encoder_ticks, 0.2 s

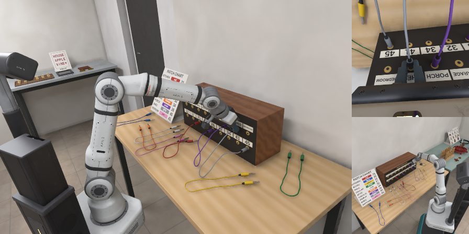R joints 50 12 99 20 37 -33, 483 -428 159, 50 -28 -82, 49 87 1, 13. Torso joints 290. Base. Camera -424 -698 682, 77 48 -43, 48 -87 -11
2613,2190,3175,2272,2470,1676,13,290,0,0,2048

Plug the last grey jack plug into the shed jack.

2613,2187,3179,2272,2464,1674,28,290,0,0,2048
